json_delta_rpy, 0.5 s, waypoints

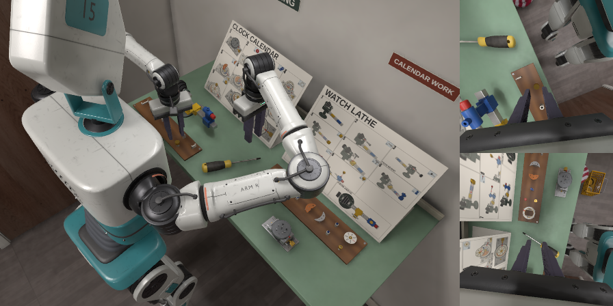R 434 -159 197, 0 0 -100, -99 11 0, 28. L 332 107 70, 0 0 -100, -93 37 0, 32. Base. Camera -119 -585 1003, 44 42 -79, 70 -72 1

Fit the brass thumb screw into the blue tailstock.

{"right": {"position": {"x": 0.1, "y": 0.6, "z": 0.1}, "rotation": {"roll": 0.0, "pitch": -0.1, "yaw": 0.0}}, "left": {"position": {"x": -2.6, "y": -3.8, "z": -7.9}, "rotation": {"roll": -0.4, "pitch": 0.0, "yaw": 0.6}}, "base": {"forward": -0.2, "left": 0.0, "turn_left": 0.0}}
